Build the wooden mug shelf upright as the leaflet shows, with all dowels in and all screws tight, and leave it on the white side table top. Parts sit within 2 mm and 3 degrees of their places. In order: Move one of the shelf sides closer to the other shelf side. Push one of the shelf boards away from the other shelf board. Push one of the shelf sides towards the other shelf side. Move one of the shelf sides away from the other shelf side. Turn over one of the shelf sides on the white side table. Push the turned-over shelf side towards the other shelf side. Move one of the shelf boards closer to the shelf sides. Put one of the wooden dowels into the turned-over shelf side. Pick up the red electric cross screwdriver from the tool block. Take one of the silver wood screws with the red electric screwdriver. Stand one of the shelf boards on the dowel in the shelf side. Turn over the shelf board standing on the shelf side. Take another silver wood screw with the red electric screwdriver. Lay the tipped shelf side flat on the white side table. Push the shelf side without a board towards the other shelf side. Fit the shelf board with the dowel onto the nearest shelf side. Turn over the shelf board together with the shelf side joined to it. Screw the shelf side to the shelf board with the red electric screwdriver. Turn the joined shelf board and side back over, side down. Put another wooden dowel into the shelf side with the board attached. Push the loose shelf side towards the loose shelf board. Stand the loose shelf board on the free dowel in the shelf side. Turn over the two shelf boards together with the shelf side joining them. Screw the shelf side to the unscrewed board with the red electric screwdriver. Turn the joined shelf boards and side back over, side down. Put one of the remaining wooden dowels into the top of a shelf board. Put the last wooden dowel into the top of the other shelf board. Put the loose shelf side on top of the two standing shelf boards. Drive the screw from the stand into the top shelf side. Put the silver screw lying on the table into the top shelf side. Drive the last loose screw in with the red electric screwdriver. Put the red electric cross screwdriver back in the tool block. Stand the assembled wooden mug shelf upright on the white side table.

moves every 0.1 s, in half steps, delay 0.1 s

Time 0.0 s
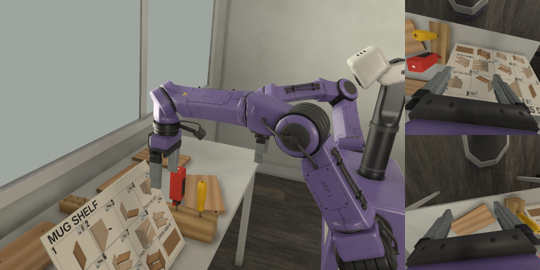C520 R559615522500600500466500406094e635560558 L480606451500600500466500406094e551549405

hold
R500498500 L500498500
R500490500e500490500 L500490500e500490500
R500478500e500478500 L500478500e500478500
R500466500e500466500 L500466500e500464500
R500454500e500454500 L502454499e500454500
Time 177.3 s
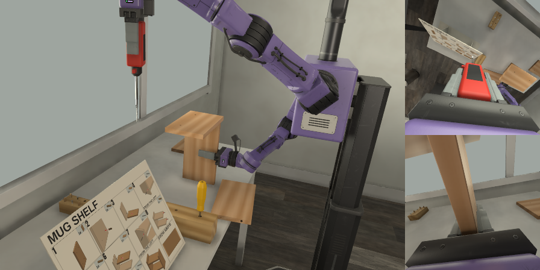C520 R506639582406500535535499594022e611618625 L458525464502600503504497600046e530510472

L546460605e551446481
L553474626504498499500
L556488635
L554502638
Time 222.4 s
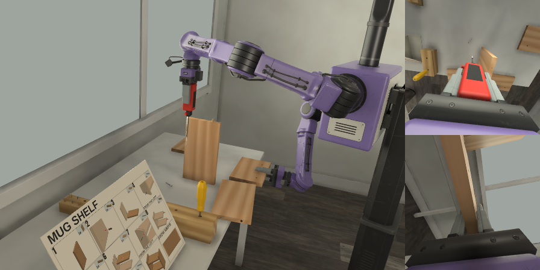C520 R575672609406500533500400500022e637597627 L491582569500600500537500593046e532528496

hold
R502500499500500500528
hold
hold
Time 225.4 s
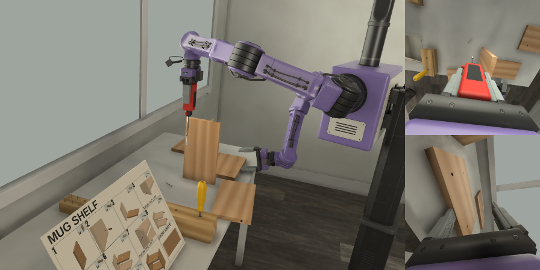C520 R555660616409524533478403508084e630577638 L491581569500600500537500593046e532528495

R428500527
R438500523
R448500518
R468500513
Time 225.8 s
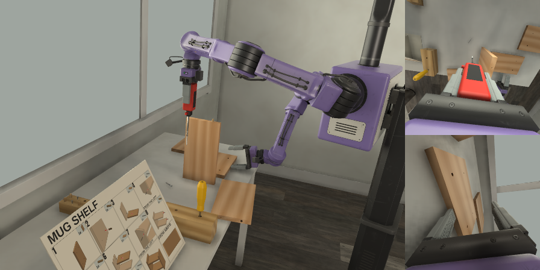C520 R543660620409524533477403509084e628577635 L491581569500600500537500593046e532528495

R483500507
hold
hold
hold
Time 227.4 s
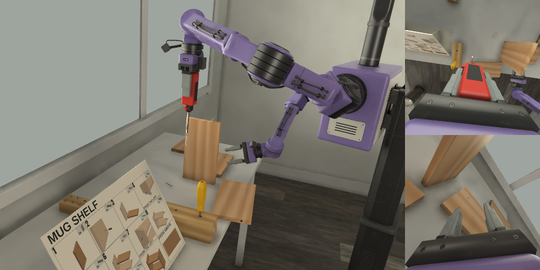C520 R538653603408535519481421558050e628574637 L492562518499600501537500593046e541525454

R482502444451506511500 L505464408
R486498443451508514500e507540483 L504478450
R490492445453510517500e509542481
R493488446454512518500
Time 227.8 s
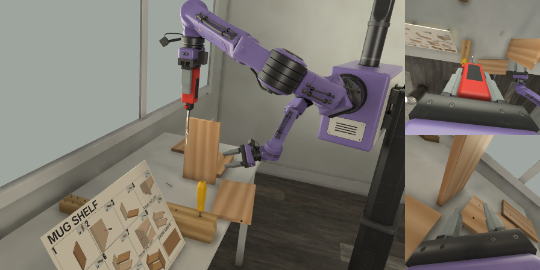C520 R535653593407534513488439578050e628579635 L492557503500600500537500593046e546527445

R497482448458514523500
R501476447460516527500
R505470449461520528500
R508466450463522531500
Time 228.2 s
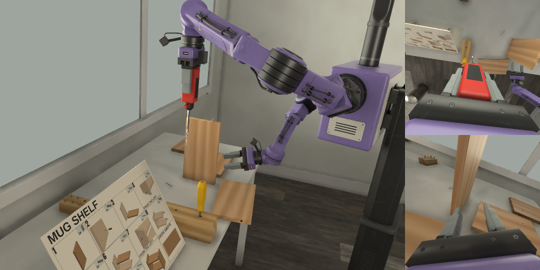C520 R534650585404525513502459591050e629586631 L492556503500600500537500593046e547527445

R510462453466524532500
R513462456467524533500
R511460457467526533500
R503462460469524532500
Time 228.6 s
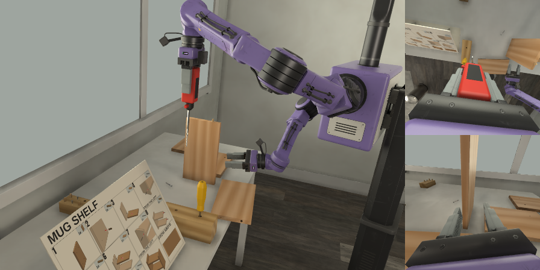C520 R535644577403512522519479596050e629592625 L492556503500600500537500593046e547527445

R481466474473522527500
R459472488478518524500
R460480499485512516500
hold
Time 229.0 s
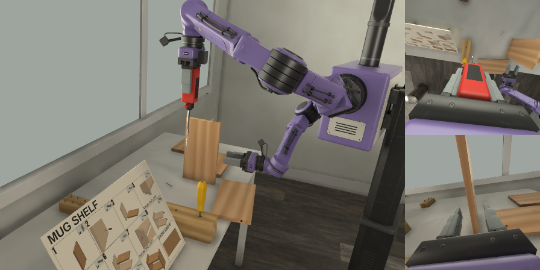C520 R532639573405501533533497595050e627596616 L493556503500600500537500593046e547527445

hold
R500498500
hold
hold
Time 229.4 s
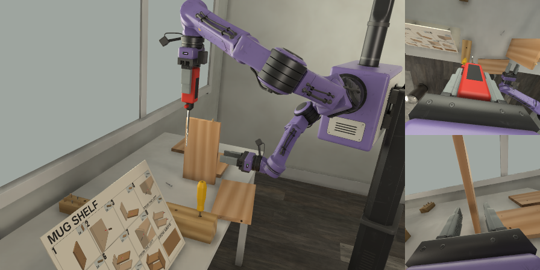C520 R530638574406500534534500594050e625597613 L492556503500600500537500593046e547527445

R473500510500502500500
R445500520e486496478
R422498529e481492470
R418498530
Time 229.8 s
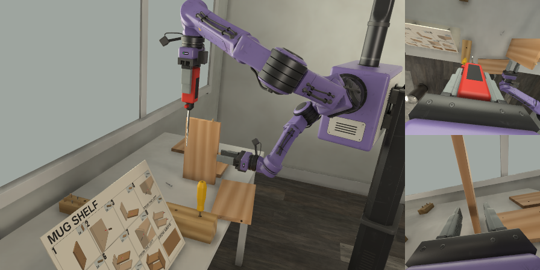C520 R525638575406500535535500594050e624596611 L492556503500600500537500593046e547527445

R421498530
R427498528
R437498526
R450500519
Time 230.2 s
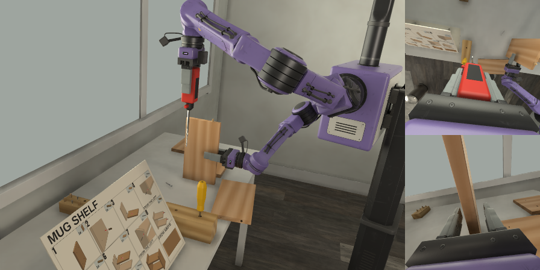C520 R512638580406499535535500594050e620595605 L492556503500600500537500593046e547527445

R468500513
hold
hold
hold
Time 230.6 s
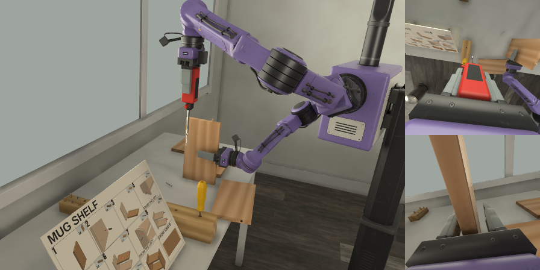C520 R507638582406500535535500594050e618593601 L492556503500600500537500593046e547527445

hold
R500500500500500500460
R500500500500500500460
R502500499500500500460
R502500499500500500478
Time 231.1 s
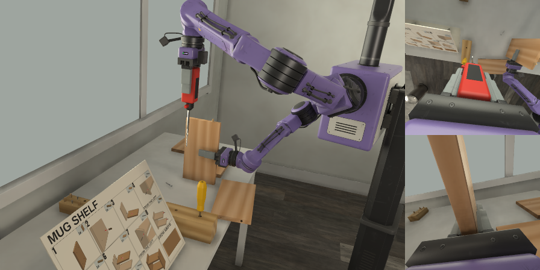C520 R507638582406500535535500594022e618593601 L492556503500600500537500593046e547527445

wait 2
R504460502508500497500
R504428505515500494500
R504418509527500490500e497468564
R505438514537500490500e498474546
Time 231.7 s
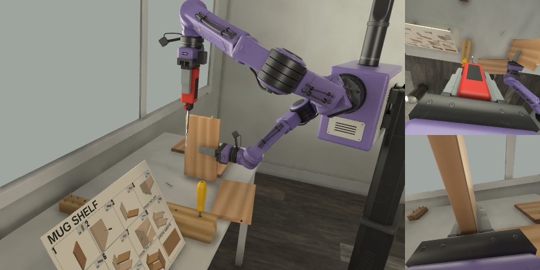C520 R507633582406501535535495594022e618592605 L492557503500600500537500593046e547527445

R508458514545500487500e499482530
R506472515548500485500e498482524
R507480513548500485500
R506484515548500485500
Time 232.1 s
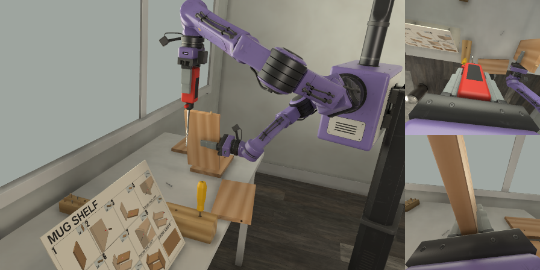C520 R508627584406501535533469589022e618588611 L492556503500600500537500593046e547527445

R508484514548500485500
R507484517547500483500
R509484516547500483500 L504496499
R507484517547500483500
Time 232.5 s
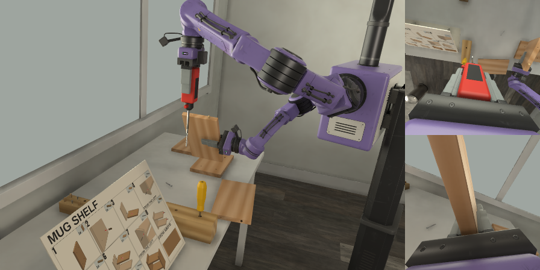C520 R509625587406500535529444577022e617585615 L492556503500600500537500593046e547527445

R509484516548500485500
R509484516548500485500
R512484516548500485500
R513482518548500485500
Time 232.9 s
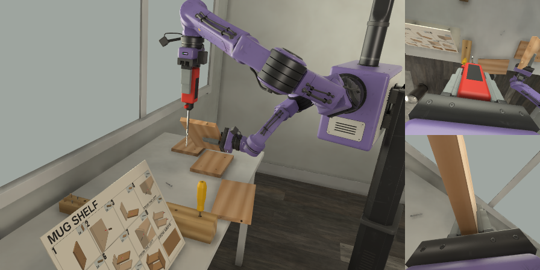C520 R510623589406500535522422559022e616581618 L492557503500600500537500593046e547527444

R517482520549502486500e502480520
R519480523549502489500
R522478524549502489500
R523476525549502489500
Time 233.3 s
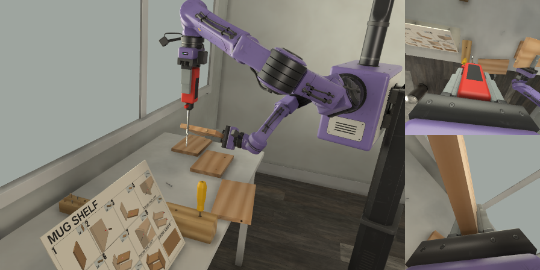C520 R512620593406498535515408535022e616577621 L492557503500600500537500593046e547527444

R527476527550502491500
R532474531550502494500
R538472532551502495500
R543470536550502498500
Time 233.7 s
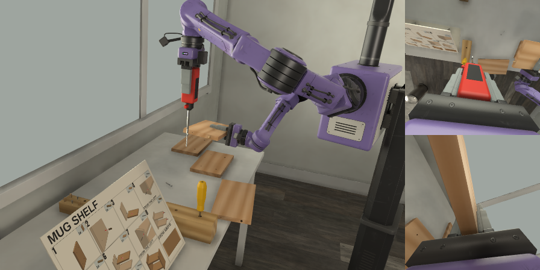C520 R517617597406494535510401508022e617572625 L492557503500600500537500593046e547527444

R548468539552502500500
R554464545551502502500
R564460547551502505500e527468544
R571458550549502509500e531466547
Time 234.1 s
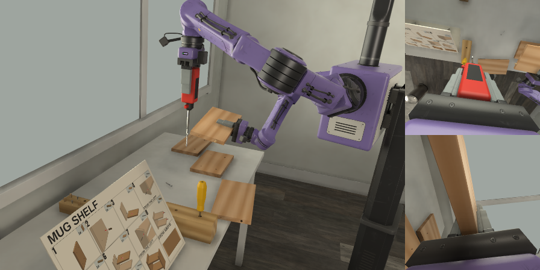C520 R524612603407485532508403479022e619566631 L492557503500600500537500593046e547527444

R575458552550502511500e537472547
R572458552551500512500e537470545
R566466546550500508500e535472539
R554472540551502505500e531472532
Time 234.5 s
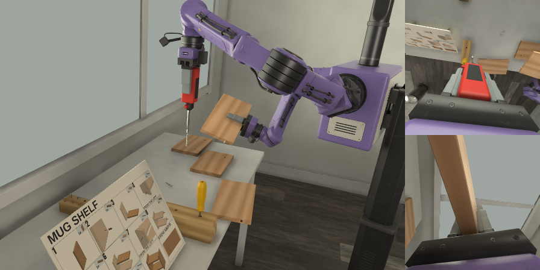C520 R536606611408472526513413452022e624561638 L492557503500600500537500593046e547527444

R539480531549504499500e520478520
R524490522548506495500
R507498513549508489500
R493508507547510483500
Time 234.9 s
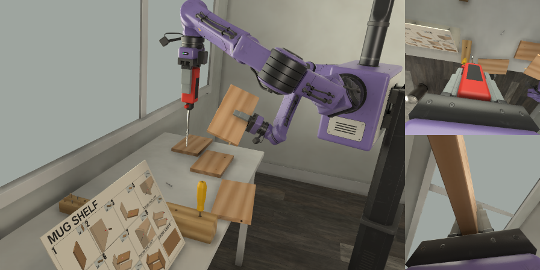C520 R542604616408467520510429430022e628556643 L492556503500600500537500593046e547527444

R480514500545512480500
R470522492541512478500
R459526485540514476500
R453532480539516472500
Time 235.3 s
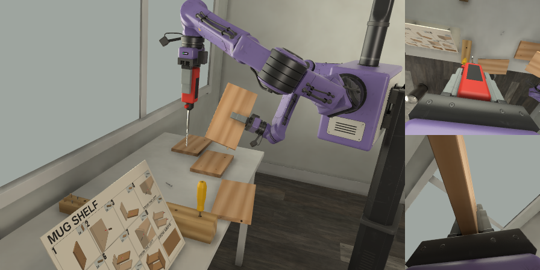C520 R538607616405473518498448414022e627554642 L492556503500600500537500593046e547527444

R446534477538516470500
R445536475537518469500
R444538477535518470500
R444540477535518470500
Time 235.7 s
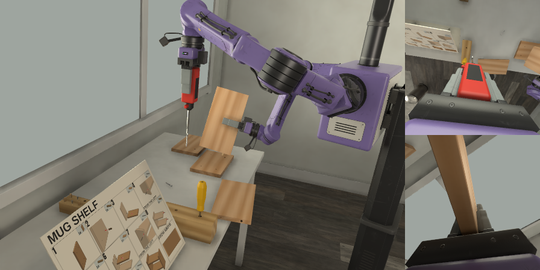C520 R529613613404485523482470406022e621554636 L492556503500600500537500593046e547527444

R444544477535518470500
R448548476533516471500
R459554481527514476500e473540453
R472556486518510484500
